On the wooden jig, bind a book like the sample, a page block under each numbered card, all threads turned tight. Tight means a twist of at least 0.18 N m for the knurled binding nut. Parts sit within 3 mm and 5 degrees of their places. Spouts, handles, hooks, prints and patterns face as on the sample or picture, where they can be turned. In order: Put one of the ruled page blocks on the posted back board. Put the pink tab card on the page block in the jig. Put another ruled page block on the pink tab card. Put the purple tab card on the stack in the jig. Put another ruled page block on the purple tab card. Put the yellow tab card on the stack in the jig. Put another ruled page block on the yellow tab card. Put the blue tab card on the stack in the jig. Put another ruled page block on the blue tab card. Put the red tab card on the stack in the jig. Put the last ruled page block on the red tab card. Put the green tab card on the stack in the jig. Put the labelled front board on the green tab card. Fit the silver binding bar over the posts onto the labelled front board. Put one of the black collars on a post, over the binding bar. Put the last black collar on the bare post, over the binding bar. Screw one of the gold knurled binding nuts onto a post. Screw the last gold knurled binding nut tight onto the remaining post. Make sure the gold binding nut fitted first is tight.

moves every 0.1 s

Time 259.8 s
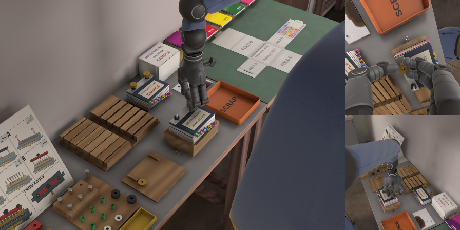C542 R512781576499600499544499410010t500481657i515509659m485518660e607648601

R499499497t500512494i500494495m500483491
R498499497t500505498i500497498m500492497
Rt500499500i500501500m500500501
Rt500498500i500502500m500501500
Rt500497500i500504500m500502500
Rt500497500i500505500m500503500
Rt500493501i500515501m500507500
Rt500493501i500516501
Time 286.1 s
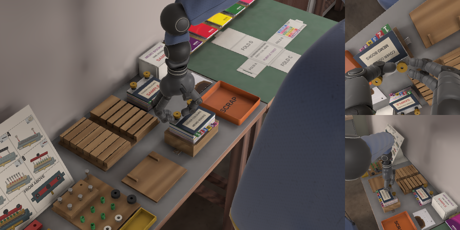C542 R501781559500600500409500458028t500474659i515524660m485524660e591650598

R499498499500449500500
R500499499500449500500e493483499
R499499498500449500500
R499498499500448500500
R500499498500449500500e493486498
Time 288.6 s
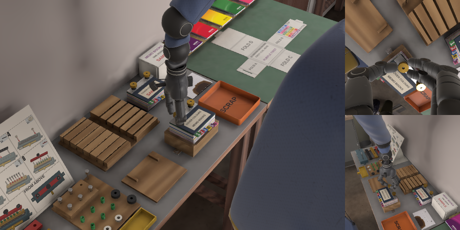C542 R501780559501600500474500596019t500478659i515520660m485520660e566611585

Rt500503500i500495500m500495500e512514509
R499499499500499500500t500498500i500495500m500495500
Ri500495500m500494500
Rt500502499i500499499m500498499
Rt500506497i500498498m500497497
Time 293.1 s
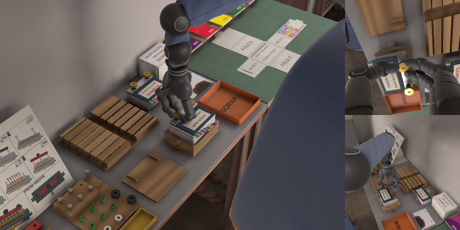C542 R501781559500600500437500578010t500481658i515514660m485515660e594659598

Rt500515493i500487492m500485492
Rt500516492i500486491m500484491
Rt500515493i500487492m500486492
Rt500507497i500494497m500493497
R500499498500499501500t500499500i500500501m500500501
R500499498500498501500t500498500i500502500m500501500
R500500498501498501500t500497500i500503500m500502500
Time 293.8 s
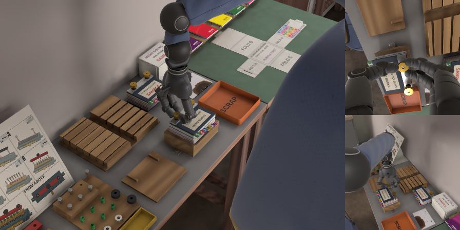C542 R501780559500600500436500577014t500479658i515515661m485516661e594659598

R500500498501491500500t500497499i500504499m500503499
R500500498500480500500t500492501i500510499m500509499e498495500
R499499498500468500500t500495501i500510500m500509500
R499498499500458500500t500498500i500506500m500508499
R500498499500452500500t500501500m500502500e497489500
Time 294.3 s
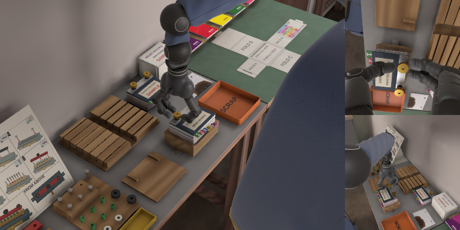C542 R501781559500600500410500544030t500473659i515525660m485526660e593656598

R500499499500450500500i500499500m500499500
R500498500500450501500e497487500
R500499500499450500500
R500498499500449500500
R499498499500449500500
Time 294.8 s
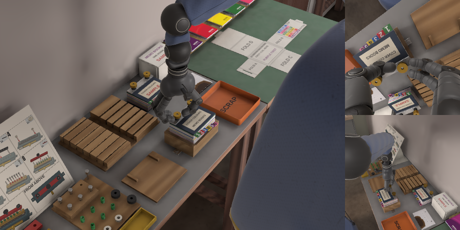C542 R501781559500600500410500456028t500474659i515524660m485525660e591650598

R499498499500448500500e492482499
R499499498500448500500
R499498498500448500500e492484498
R500499499500448500500
R499498499500448500500e493484498
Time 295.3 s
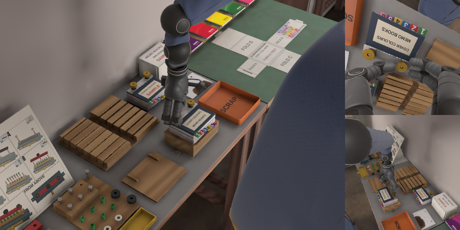C542 R501781559500600500482500402028t500474659i515524660m485525660e587641597

R500499498500448500500
R499498498500448500500e489482496
R500499499500448500500
R499498499500449500500
R500499498499449500500e490485495
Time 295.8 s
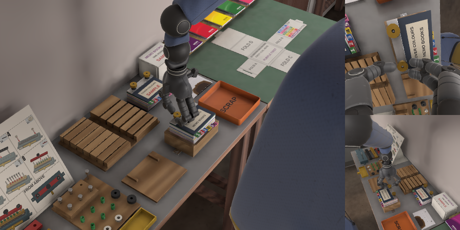C542 R501781559500600500569500427028t500474659i515524660m485525660e581632594

R500498498499451500500t500504500i500495500m500495500
R500498499500458500500e502502501
R500498498500469500500t500504500i500495500m500495500e511520506
R501500499500484500500t500503500i500495500m500495500e512522506
Rt500503500i500501500m500495500e509515504
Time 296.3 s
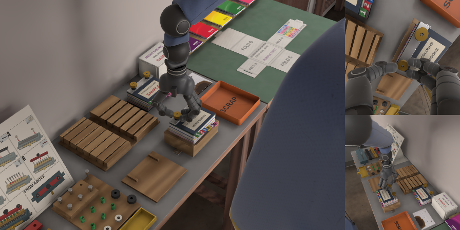C542 R501781559501600500599499483018t500478659i515519660m485519660e582633595

Rt500498500m500495500
Rm500495500
Rm500495500
Rt500501500m500501500
Rt500508497i500495498m500496498
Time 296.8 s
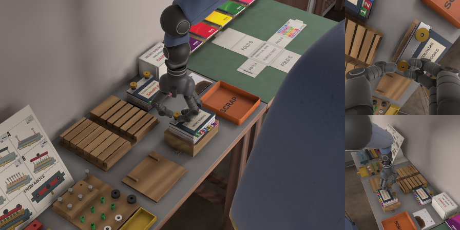C542 R501781559501600500599499483018t500477659i515521660m485514660e583635595

Rt500514493i500489495m500491495
R499498499500503500500m500491495
R500498499500512500500t500509496i500493498m500493497
R500498499501524500500t500510495i500492497m500492496
R500498499501538500500t500512494i500491496m500490495
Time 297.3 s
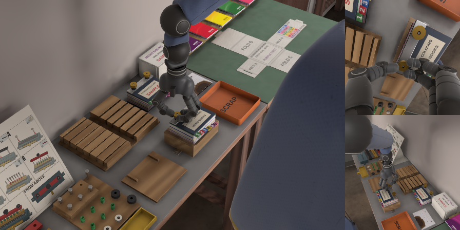C542 R500781559500600500594500467012t500481658i515518659m485513659e584637596

R500498499501548500500e510516504
R500498499500552500500t500513494i500490496m500489495
R500498499500552500500t500515492i500488495m500487494
R501499499500552500500i500488494e509516503
R501499499501553499500t500516491i500487493m500487492
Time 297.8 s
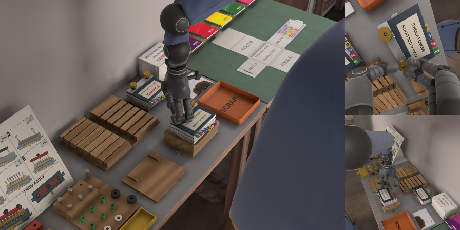C542 R500781560500600499533500405011t500481658i515518660m485512660e589645597

R501499498501552499500t500517490i500486493m500486492
R501499498500551500500e507517501
R501499498500550500500
R501499497500550500500
R500500497501546500500e506513501
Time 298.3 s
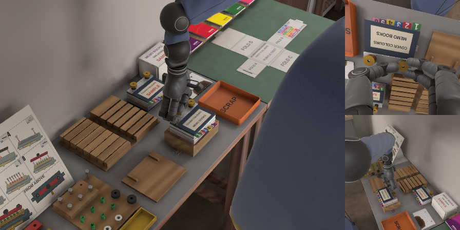C542 R501781560500600499445500416011t500481658i515517660m485511659e592653598

R500499497500538500500
R500499496500531500500
R500499498500496500500
Ri500484492m500494497
hold
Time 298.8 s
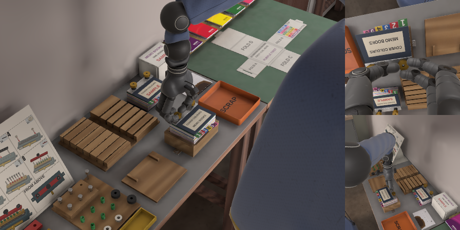C542 R501781561500600499426499432007t500482658i515519660m485504656e593655598

Ri500483491m500497499
hold
hold
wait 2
R500500496501516500500t500517490m500498500e501504500
R500500496501530500500e502507500
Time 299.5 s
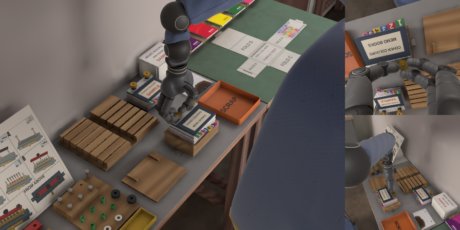C542 R501780561500600500417500444007t500482658i515518660m485505657e594655598

R500500496501524500500
R500500496
hold
hold
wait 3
R500499499500500500500
